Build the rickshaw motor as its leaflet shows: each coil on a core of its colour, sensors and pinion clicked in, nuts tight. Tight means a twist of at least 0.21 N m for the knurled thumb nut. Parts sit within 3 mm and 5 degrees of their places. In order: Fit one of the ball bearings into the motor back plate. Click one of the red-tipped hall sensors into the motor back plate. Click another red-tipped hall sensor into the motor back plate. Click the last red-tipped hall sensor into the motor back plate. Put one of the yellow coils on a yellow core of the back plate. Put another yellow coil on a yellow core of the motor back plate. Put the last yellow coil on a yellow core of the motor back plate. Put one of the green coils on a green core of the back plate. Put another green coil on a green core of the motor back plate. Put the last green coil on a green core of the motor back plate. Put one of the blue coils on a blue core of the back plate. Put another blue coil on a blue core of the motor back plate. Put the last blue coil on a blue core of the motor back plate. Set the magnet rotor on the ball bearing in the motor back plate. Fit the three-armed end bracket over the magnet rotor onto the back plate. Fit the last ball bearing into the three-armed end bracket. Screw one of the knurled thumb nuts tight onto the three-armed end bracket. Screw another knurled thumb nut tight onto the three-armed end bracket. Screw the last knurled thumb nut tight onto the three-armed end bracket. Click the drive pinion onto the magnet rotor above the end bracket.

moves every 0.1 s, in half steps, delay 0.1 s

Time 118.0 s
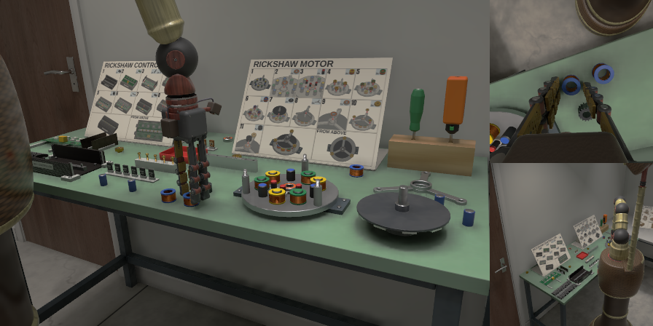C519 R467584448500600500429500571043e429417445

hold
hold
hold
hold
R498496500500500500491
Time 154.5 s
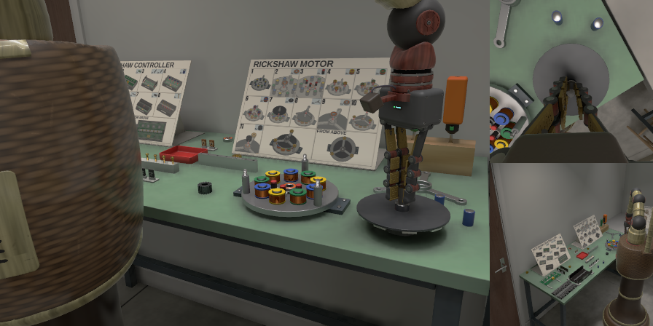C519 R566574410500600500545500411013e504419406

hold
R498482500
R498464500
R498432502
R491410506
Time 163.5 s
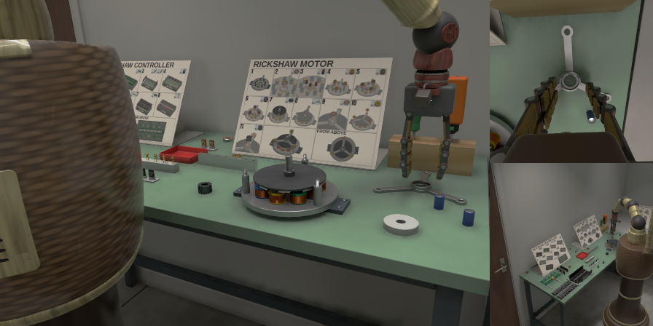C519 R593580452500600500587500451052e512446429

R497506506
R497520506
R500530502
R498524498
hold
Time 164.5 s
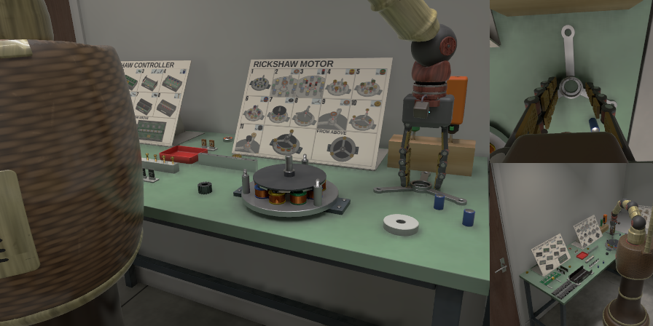C519 R593586453500600500587500451051e512452429

hold
hold
hold
hold
hold
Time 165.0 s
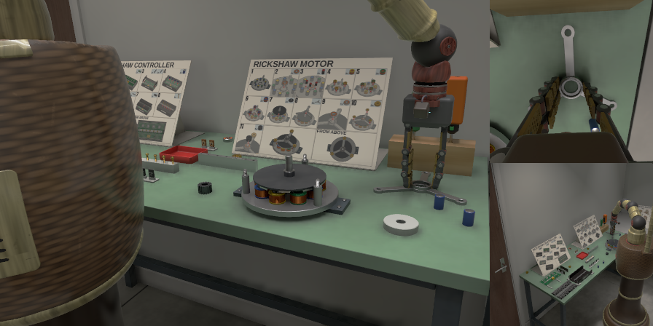C519 R593586453500600500587500451042e512452429

hold
R496482499
R494464499
R480436496
R460420494
R440414493
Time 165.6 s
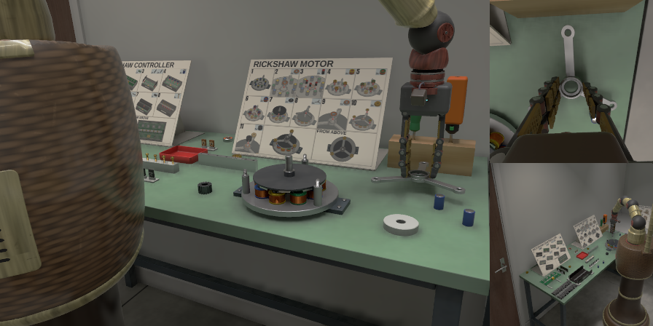C519 R590578453500600500587500451042e511444429

R424422491
R414430492
R410436491
R409440488
R407442488
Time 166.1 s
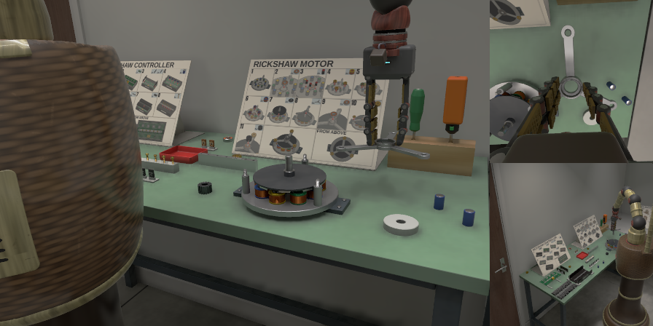C519 R569559451501600500587499451042e500415429

R405446488
R403450487
R399456486
R396464488
R394478490
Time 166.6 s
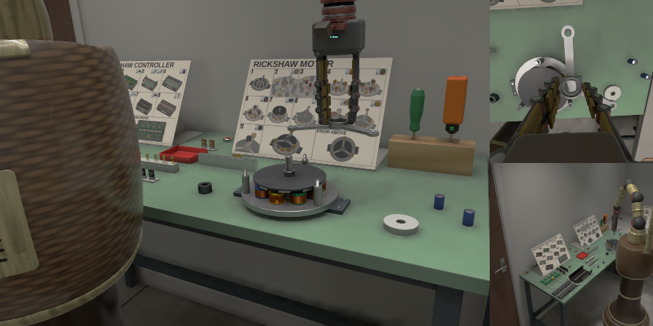C519 R540545448501600500587499451042e481391426

R396494490
R411524489
R432554491
R462578495
R488584498502500500500
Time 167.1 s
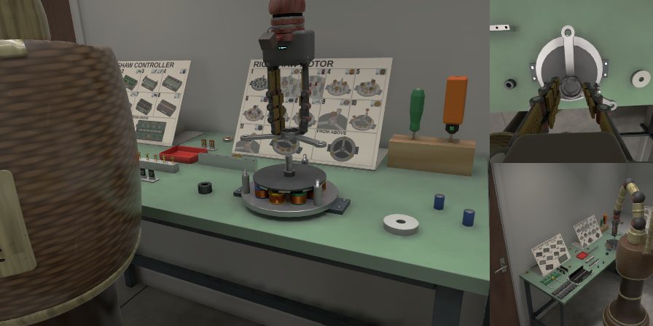C519 R520555447500600499587500451042e477392429

R498564500
R496538497
R498512498
hold
hold
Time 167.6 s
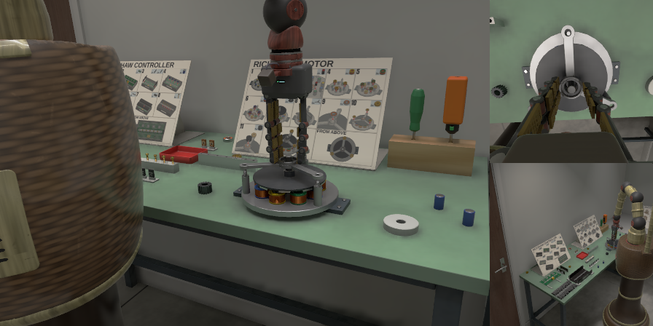C519 R520565447500600500587500451042e482399431

R498496498
hold
R500500498
R500502498
R498506498
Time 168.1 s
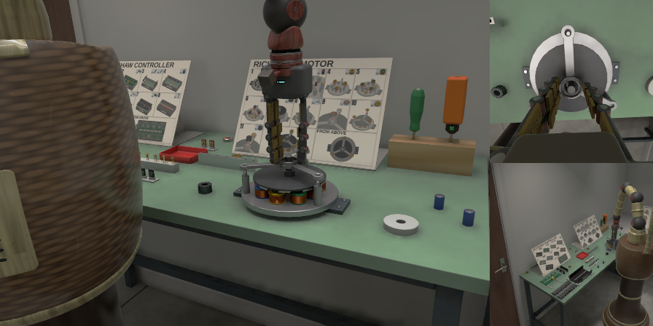C519 R520566447500600500587500451042e482400431

R498508498
R498512498
R498514498
R498510498
R498502500
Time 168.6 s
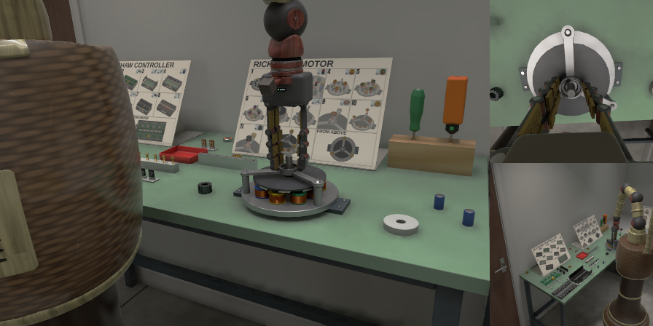C519 R520570447500600500587500451042e484403431

R498498500
hold
hold
R498500498500500500510
R498500498500500500504
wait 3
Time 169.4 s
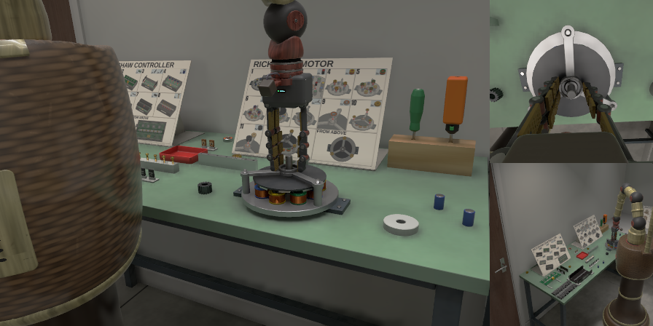C519 R520570447500600500587500451045e484403432

hold
hold
hold
R496482497
R498464498
R500448498
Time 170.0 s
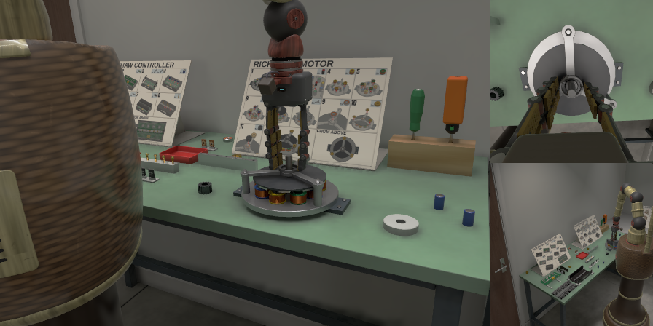C519 R520567447500600500587500451046e482401431

R496444499
R492458509
R488478522500500500497
R474490548500504500500
R465490577500508500500
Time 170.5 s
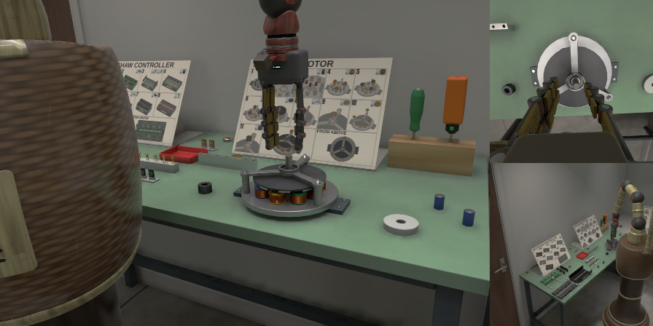C519 R517559453500600500587500450046e477394433

R453490593500512500500
R449492596502514500500
R449494596502516502500
R449494596502516502500
R450496598502516500500
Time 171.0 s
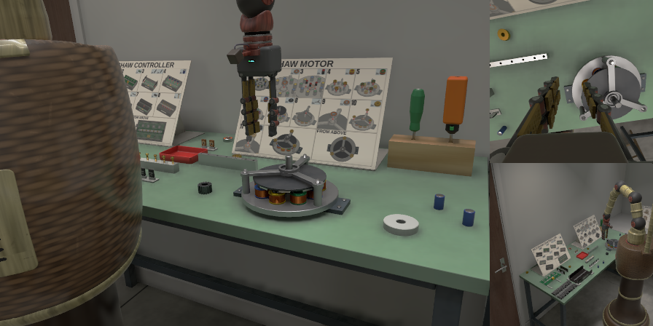C519 R506557477500600499580499440043e470394446

R450496598502518500500
R448498598502518500500
R448502600504516501500
R448506598504516503500
R450508598502518502500
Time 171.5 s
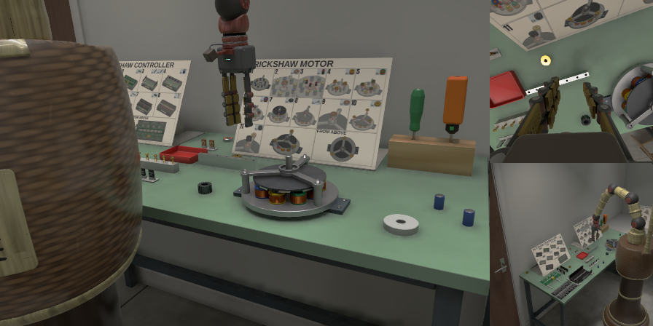C519 R493558504501600499570499428043e460397461

R452512599502518500500
R454516599502516500500
R461520598504516501500
R466522599504516501500
R476526601502516500500
